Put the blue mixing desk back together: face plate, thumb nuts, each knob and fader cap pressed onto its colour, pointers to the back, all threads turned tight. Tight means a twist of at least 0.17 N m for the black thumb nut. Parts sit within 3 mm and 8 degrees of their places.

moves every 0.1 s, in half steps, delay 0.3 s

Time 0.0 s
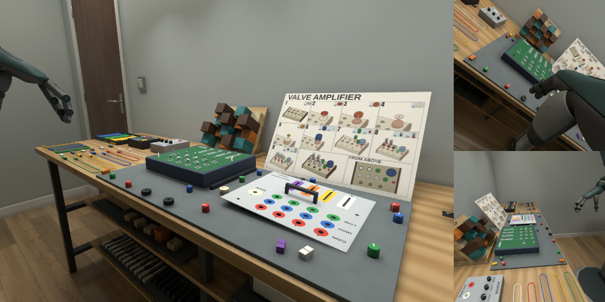C513 R400509370500600500571500571096t515488623i521606624m504606625e412379377

hold
B500500497
B500500490
B500500481
B500500471
B500500461
R501500498 B500500452
B500500445
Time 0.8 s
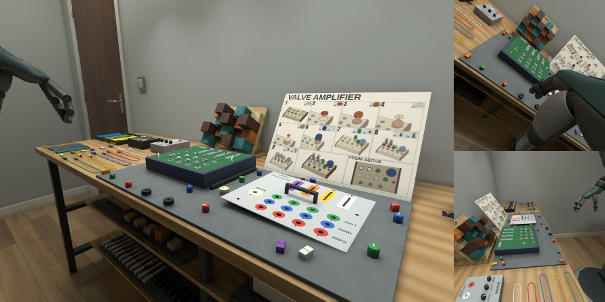C513 R402509368500600500573500568096t515488623i521606624m504606625e414379375

B500500439
B500500433
B500500427
B500500423
R501500498 B500500421
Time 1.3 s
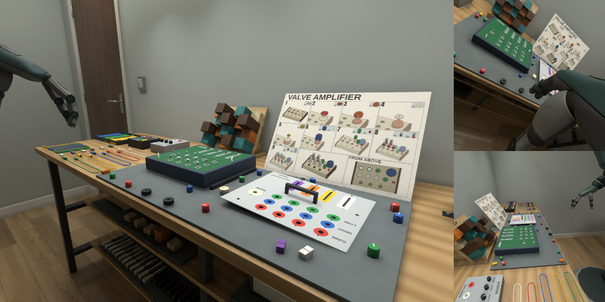C513 R413509355500600500585500552096t515488623i521606624m504606625e425379361

B500500420
B500500418
B500500419
B500500422
B500500425
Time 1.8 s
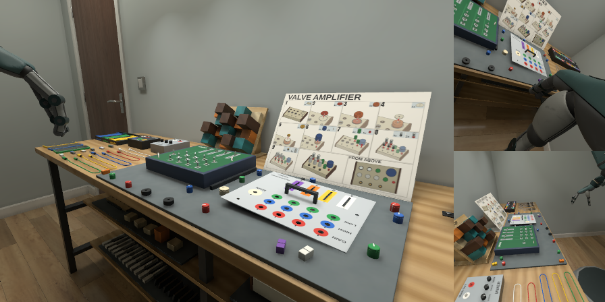C513 R424509333500600500597500525096t515488623i521606624m504606625e437379336

B500500429
B500500434
B500500441
B500500449
B500500457
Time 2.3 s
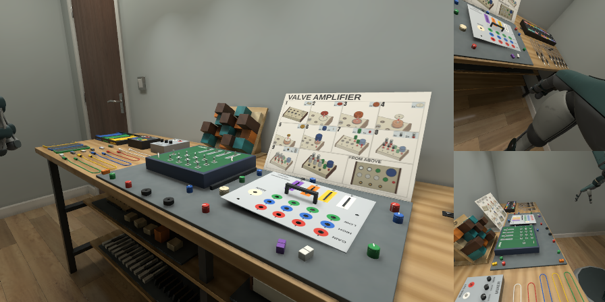C513 R427509309500600500600500497096t515488623i521606624m504606625e441379308

B500500465
R500500500 B500500474
B500500484
R501500503
B507500500
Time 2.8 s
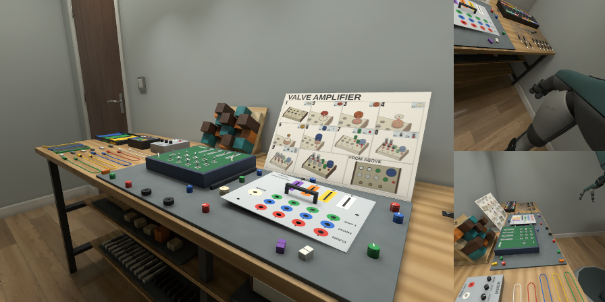C513 R426509295500600500598500480096t515488623i521606624m504606625e439379290

B518500501
B532500500
R506502497 B543500500
B552500500
B559500500
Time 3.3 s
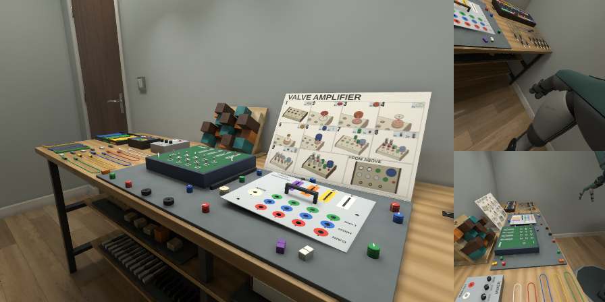C513 R433509293500600500598500478096t515488623i521606624m504606625e446379286

B563500500
B563500500
B561500500
B556500500
B549500499
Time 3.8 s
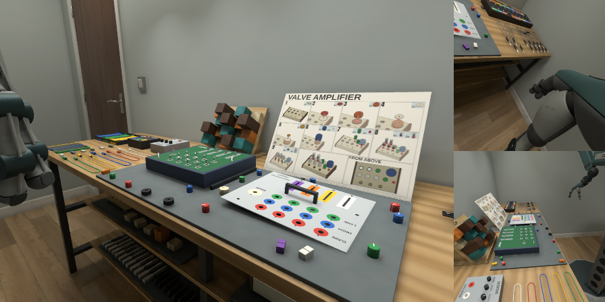C513 R461509286500600500598500478096t515488623i521606624m504606625e470379280

B539500499
B527500500
B513500500
hold
hold
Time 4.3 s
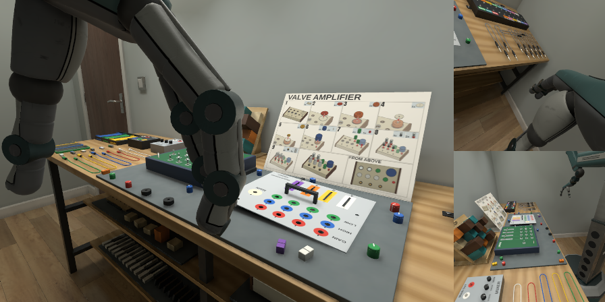C513 R488509280500600500598500478096t515488623i521606624m504606625e500379273

hold
hold
hold
hold
R499498502500498500500t500501500i500499500m500499500
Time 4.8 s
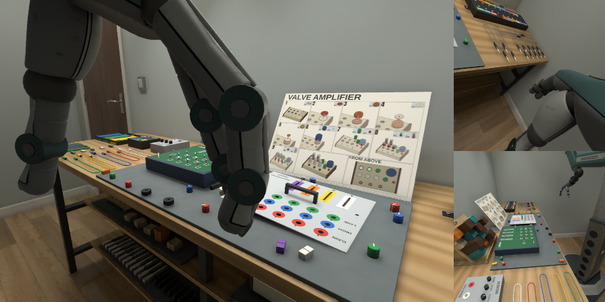C513 R488509280500600500598500478096t515488623i521606624m504606625e501379273

R506498517494482503500t500512501i500488501m500488500
R515498537486462508500t500511501i500487501
R525496561477436512500t500515501i500486501m500488500
R530492583469416514500t500512500i500488500m500488500
R534490596463402515500t500513500i500489500m500488500
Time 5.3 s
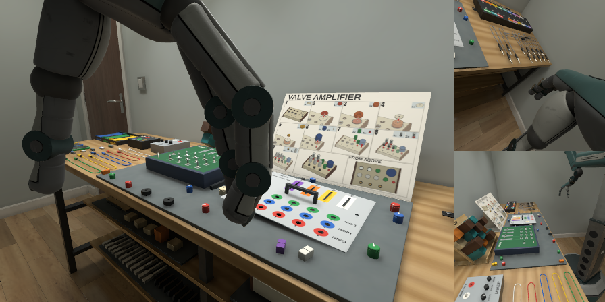C513 R489509282498600497599501487090t515494624i521598625m504600625e501378275

R535490602461396514500t500513500i500490500m500488500
R537490603461396512500t500512500i500489500m500488500
R535490602463398508500t500510500i500488500m500488500
R535488599465400508500t500509500i500495500m500490500
R536488597466404506500t500502500i500495500m500495500
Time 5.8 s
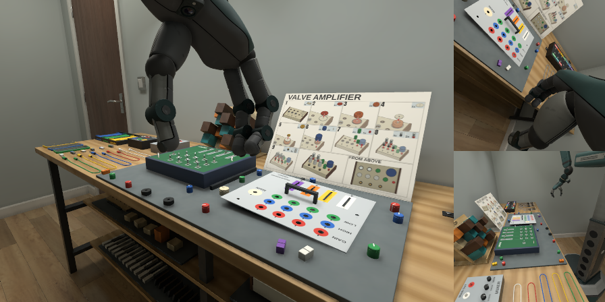C513 R499506305506592461569525568050t515515624i521579626m504580625e495363307

R536488593467406504500t500503500m500497500
R538488590470408503500i500496499
R541488589472410504500t501512498i500491498m500495499
R542486587475412504500t500504499i500497499m500498499
R544486586475414504500t500499500i500502501m500501500
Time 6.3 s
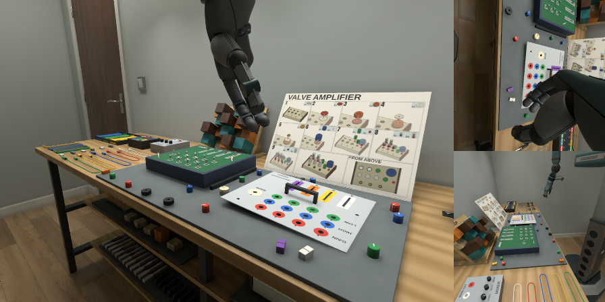C513 R510503327539580454499550586034t515522625i521571626m504571625e487358322

R547486586477416503500m500502501
R548484584479418504500i500503501
R551484583481418505500t500499500
R554484582482418508500
R555484584483420509500
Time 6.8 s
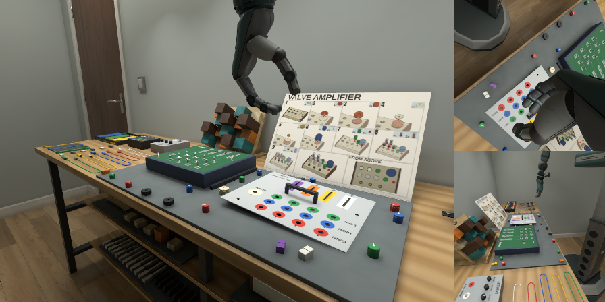C513 R523499351565573479440566545030t515524624i521569626m504570625e481359332

R553484580486428508500
R547486570490436508500
R535490551494452506500
R522492534498470503500
R511496516499486502500
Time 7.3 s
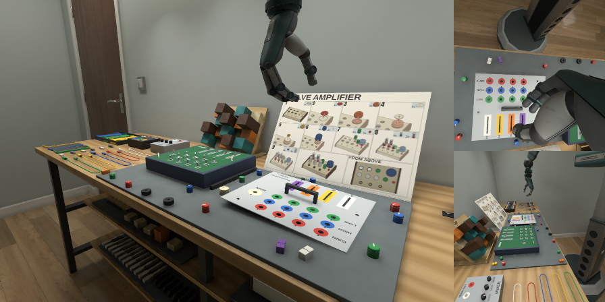C513 R537495375561578515424563483031t515524624i521570626m504570626e482367339

R502500504500496500500
hold
hold
hold
R500504500
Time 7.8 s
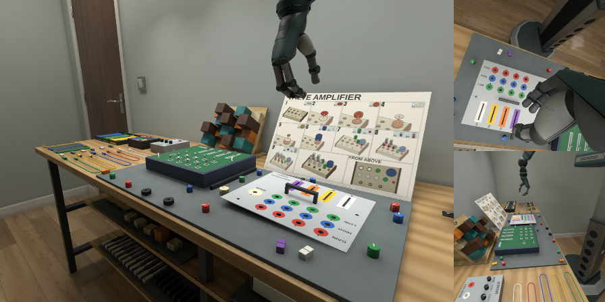C513 R541494382555580525427560467031t515524624i521570626m504570626e483373342

R500514500e500516500
R500528500e498528499
R501538498e500538500
R500546500e502542501
R500546500e502544501
R500544500e500542500
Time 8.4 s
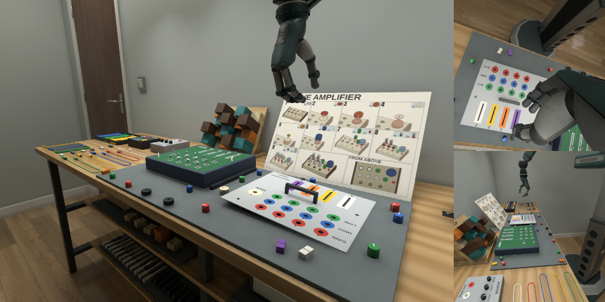C513 R541498382555580525427560467031t515524624i521570626m504570626e483378342

R498538499e498538499
R498540499e500540500
R500540500e500540500
R501536498e500538500
R501538498e500538500
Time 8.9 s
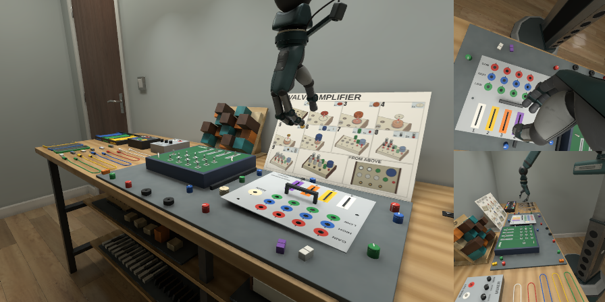C513 R541510382555580525427560467031t515524624i521570626m504570626e483390342

R500538500e500538500
R500536500e500536500
R498536499e500536500
R498538499e500538500
R500538500e500540500
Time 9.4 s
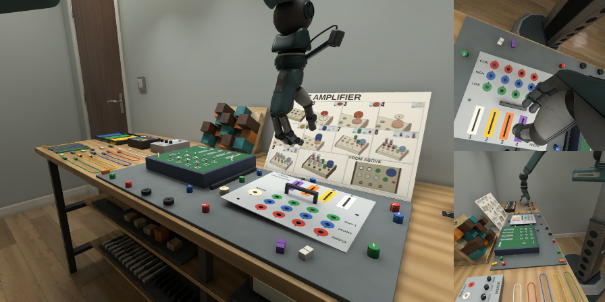C513 R541521382555580525427560467031t515524624i521570626m504570626e483400342

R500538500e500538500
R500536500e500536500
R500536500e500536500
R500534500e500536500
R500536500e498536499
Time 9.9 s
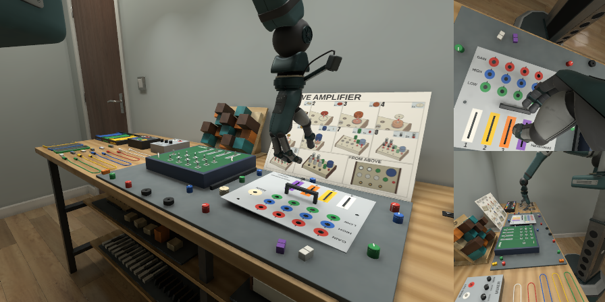C513 R541531382555580525427560467031t515524624i521570626m504570626e483411342

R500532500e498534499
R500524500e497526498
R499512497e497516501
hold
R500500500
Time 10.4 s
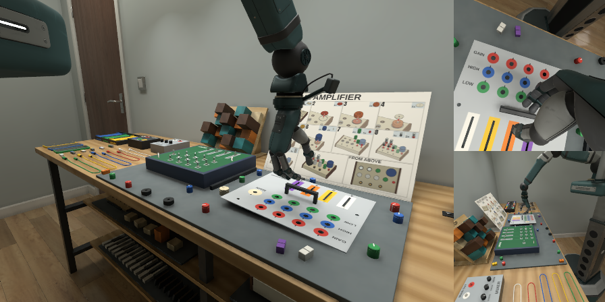C513 R541541382555580525427560467031t515524624i521570626m504570626e483420342

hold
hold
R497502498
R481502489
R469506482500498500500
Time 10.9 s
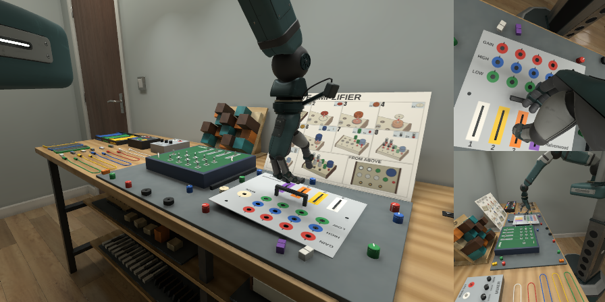C513 R541541382555580525427560467031t515524624i521570626m504570626e483420341

R471518483
R481530489
R491536495
R498534499
R498520499
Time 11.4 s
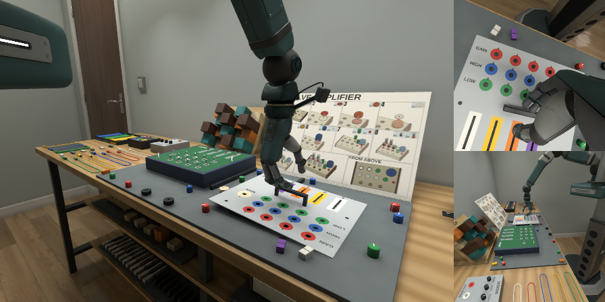C513 R536544378555580525427560467031t515524624i521570626m504570626e482418341

hold
R501500498
hold
hold
hold
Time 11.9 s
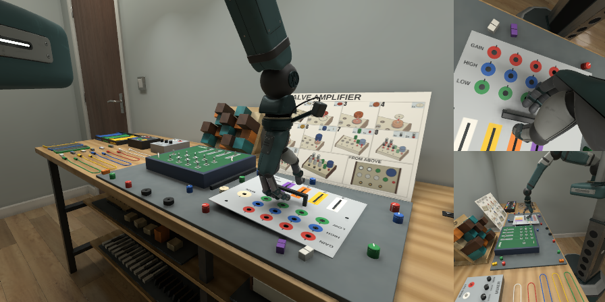C513 R535550378555580525427560467031t515524624i521570626m504570626e483422342

R501502503t500504501i500494500m500494500
hold
R502504501t500504500i500494499m500494499
R503506502t500506500i500493500m500494500
R502506504t500506500m500494500
R502504504t500505500i500495500m499500500
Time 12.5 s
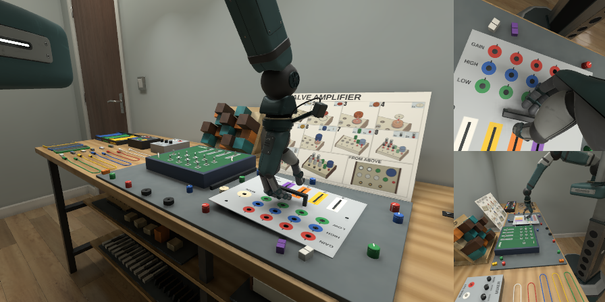C513 R535550378555580525427560467025t515526625i521566626m504566626e483422342

R502502504t500505500i500494500m500502500
R503504502t500506500i500494500
Rt500506500i500494500m500501500
R500502500t500502499i500498499m500498499
R500502500t500507497i500496498m500496499
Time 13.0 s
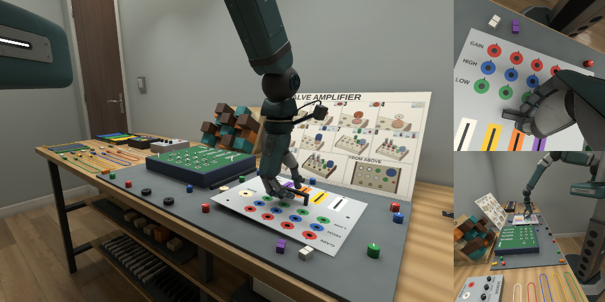C513 R536551379555580525427560467012t515533625i521558626m504563626e483424343

hold
Rt500508497i499496498m500496499
Rt501507498
Rt500505499i500498499m500498499
Rt500501500i501500500m500499500
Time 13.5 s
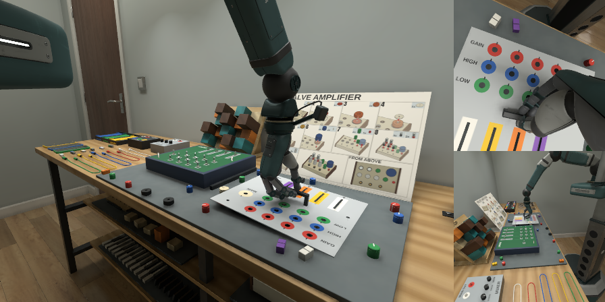C513 R536552379555580525427560467005t515537624i521552625m504562625e483425343

Rt500498500i501502501m500501500
Rt500496500i500504501m500504500
Rt500494500i500506500m500506500
Rt500487500i500515500m500511500
Rt500486500i500514500m500505500
Rt500492500
Rt500498500
hold
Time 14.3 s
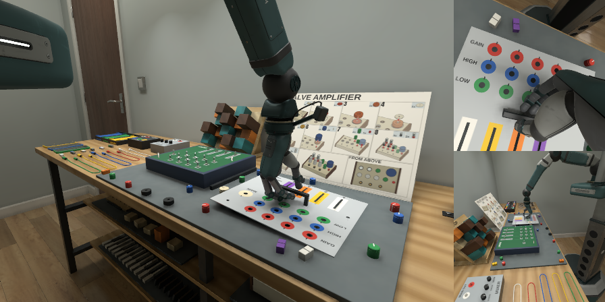C513 R536552379555580525427560467023t515528624i522563625m504570626e483425343

hold
hold
R500502500
R500504500
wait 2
R502502501t500505500i500495500m500495500
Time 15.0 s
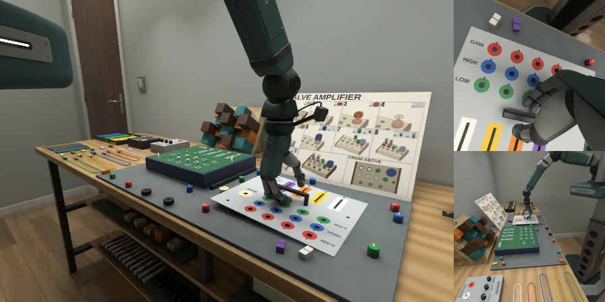C513 R536552379555580525427560467032t515523624i521570625m504570625e483425343

R502504501
R503506502m500495500
R503504502t500504500i500495500m500495500
R503504502t500503500i500495500m500495500
R503506502t500503500i500495500m500495500
R503506502t500504500i500495500m500495500
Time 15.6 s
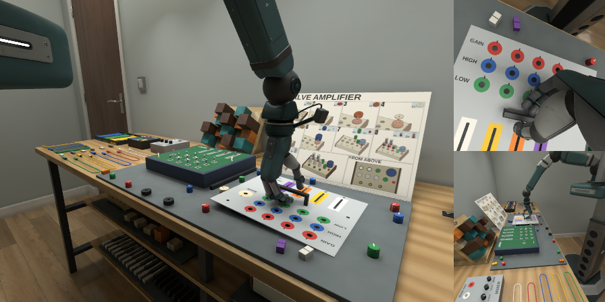C513 R537553380555580525427560467022t515528624i521565625m504565625e484426343

Ri500495500m500495500
R502502501t500504500i500495500m500496500
Rt500499500i500495500m500495500
Ri500495500m500495500
Rt500501500m500501500
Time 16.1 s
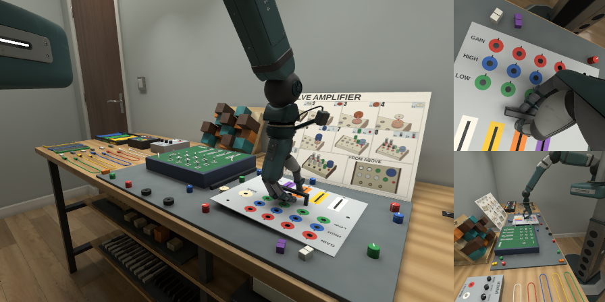C513 R537554380555580525427560467011t515532624i521558626m504557625e484428343

R500500500t500507498i499497498m500500499
Rt501513497i499494497m500498498
R500498500t501513497i499494497
R498484499
R498466499i499493497
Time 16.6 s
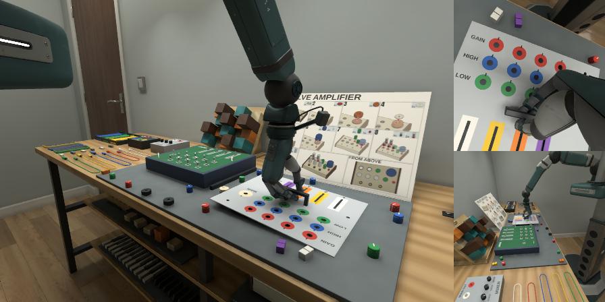C513 R537554380555580525427560467005t515533624i521552625m504553625e484428343

R500444500i499490496m501497499
R498428499m501496498
R495422504t502508497i500490496
R492424509
R484434519
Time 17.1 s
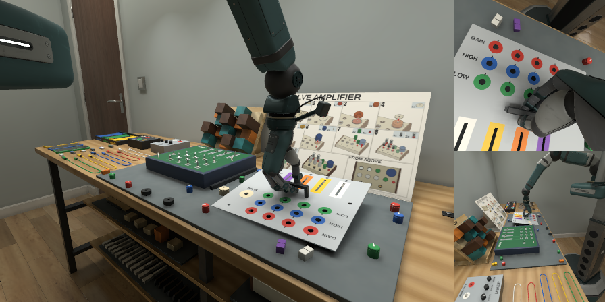C513 R537548380555580525427560467000t514539623i521553625m504552624e483423343

R475446527
R461460542500498500500
R451470555
R443482566500498500500
R436492574
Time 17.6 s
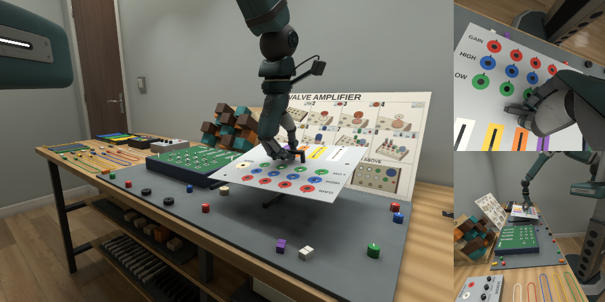C513 R534530384555580525427560467000t515539623i522552625m505551624e477410341

R432496576500498500500
R432498576500496500500
R433498574
R433498574
R433498574
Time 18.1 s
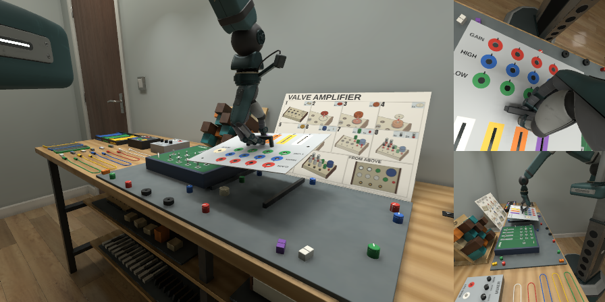C513 R518526402554580526428560466000t515539623i522552624m505551624e467409350

R433498574t503507498m500496498
R433498574
R432496576
R432498576
R434498573
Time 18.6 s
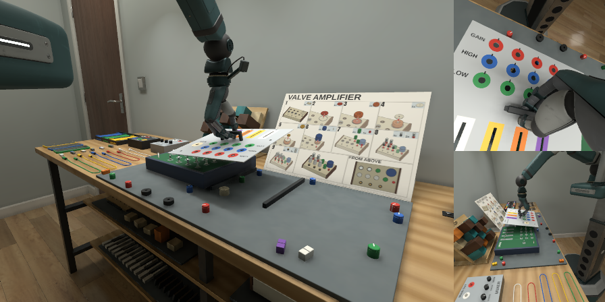C513 R500526423554580527428560465000t515539623i522552624m505550624e457414359

R440500567500502500500
R447504559
R458512547
R471518534
R485522517
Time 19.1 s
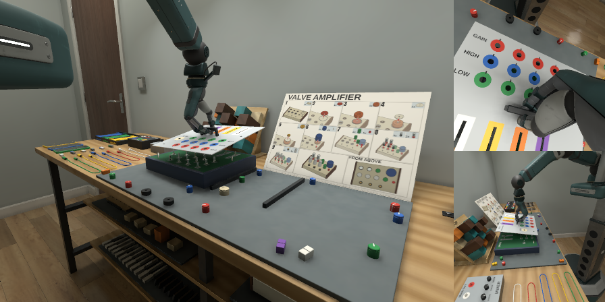C513 R481526445554580526428560465000t515539623i522551624m504550623e446430370

R493520505
R497510501503502499500
R500502500
R501498498500500500500
hold
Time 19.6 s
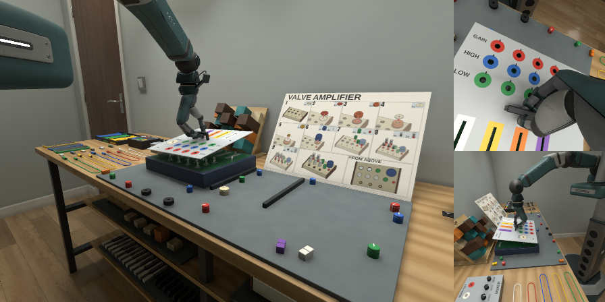C513 R476532451554580526428560465000t515539623i522551624m504549623e444438372

hold
R499502497500496500500
R500506496500490500500
R502510497500490500500
R502512497
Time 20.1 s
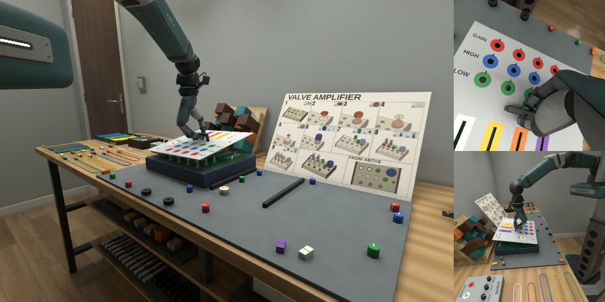C513 R476532451554580526428560466000t515539623i522551624m504549623e444438372

R501518498500498500500
R500520500
R502518501
R505514503
hold
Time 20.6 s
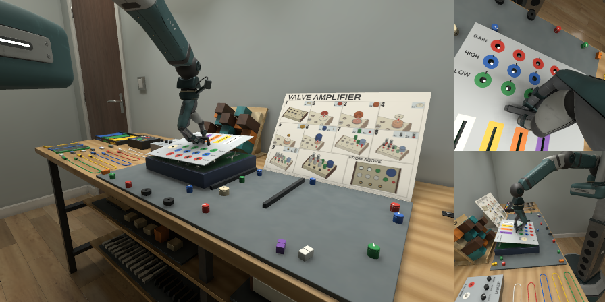C513 R476536451553580529430560462000t515539623i522551624m505549623e444441372

hold
R500496500
hold
R500498500
R500506500500502500500
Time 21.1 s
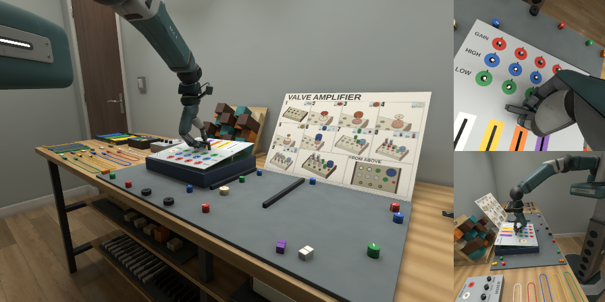C513 R477539452553580529430560462000t515539623i522551624m505549623e445445372

R502516501
R503522499
R502520501
R502510501t503507498i499493498m500497499
hold
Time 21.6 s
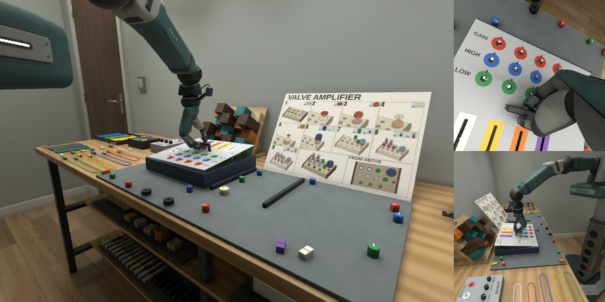C513 R477541452553580528430560462000t515539623i522551624m505549623e445447373

hold
R498498499i498491497
R500500500t502506498i499493497
R500498500t501502499i500498499m500499499
R500494500t500499500i501501500m500501500
R500492500t500497500i500503500m500504500
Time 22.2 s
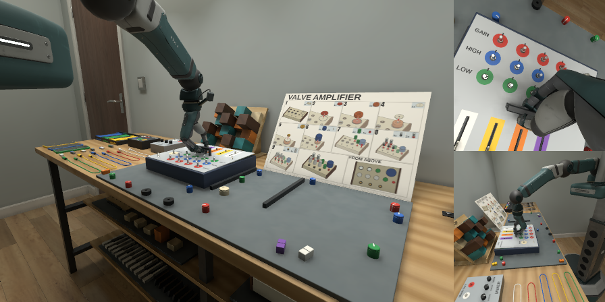C513 R478544452553580528430560462000t516539623i522551625m504548623e445451372

R498492499t500495500i500505500m500505500
R498492499t500482501i501520499m500522501
R498492499t500481501i500526498m500523500
R499492497i499526497m500525499
R499496495t499492500i498518499m500512500
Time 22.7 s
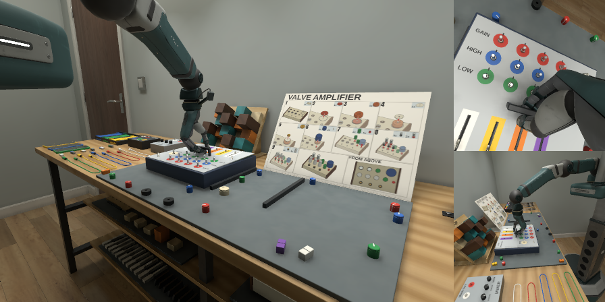C513 R478543452553580529430560462005t516536623i522557626m504554624e445451372

R494502494i498515500m500503501
R491502492i499513501m500497501
R491500492i499513501
R491500492i500514501
R492498490
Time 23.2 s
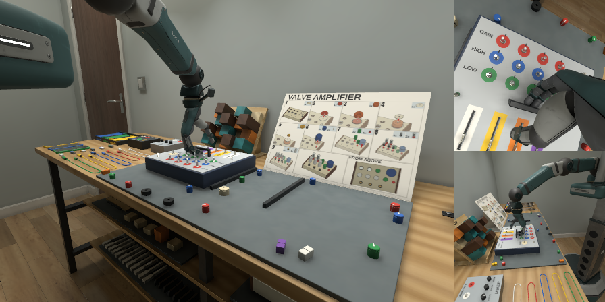C513 R479541452553580529430560462043t515518624i521574623m504580624e445449372

R493496491i501512501
R496492495i501509501m500498500
R496484495i502507501
R496474495i501504500
R499466497i501499500
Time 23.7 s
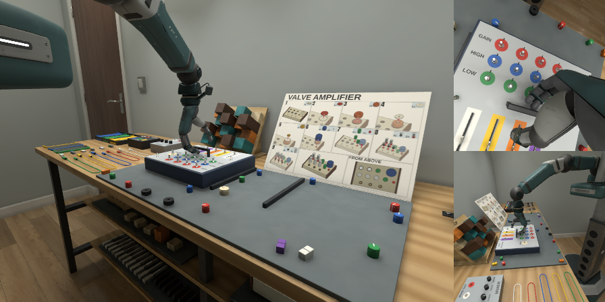C513 R477539451553580529430560462046t515517624i520580625m504577625e445444372

R501460498i500492500
R500458500i500491500m500501500
R500460500i500492500
R498468499
R500482500
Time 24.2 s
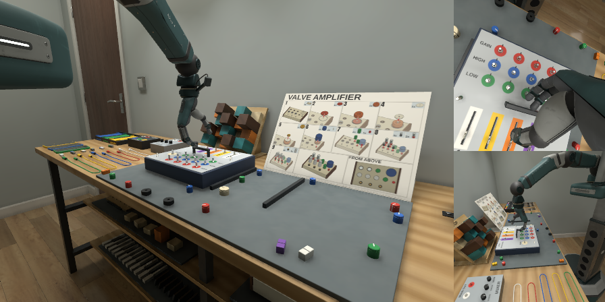C513 R477532450553580529430560462047t515517624i521584625m504575625e444437372

hold
hold
R501500498
R504498498 B500500501
B500500502
